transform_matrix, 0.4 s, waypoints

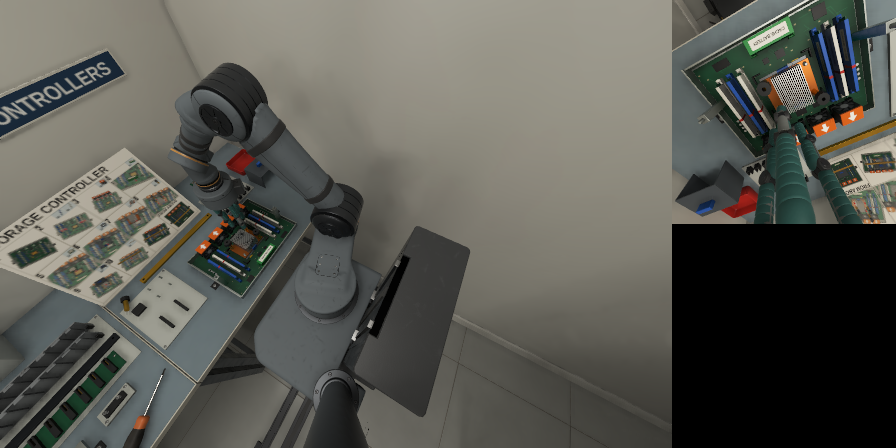R 463 -76 90, 0 1 -100, -30 95 0, 34. Base. Camera -28 109 754, 25 -44 -86, -87 -49 0
matrix: -0.953 -0.302 0.005 0.463 -0.302 0.953 0.006 -0.076 -0.006 0.004 -1.000 0.090; gripper: 0.034
base: 0.000 0.000 0.000

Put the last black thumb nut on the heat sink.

matrix: -0.697 -0.716 0.033 0.494 -0.717 0.697 -0.018 -0.013 -0.010 -0.036 -0.999 0.108
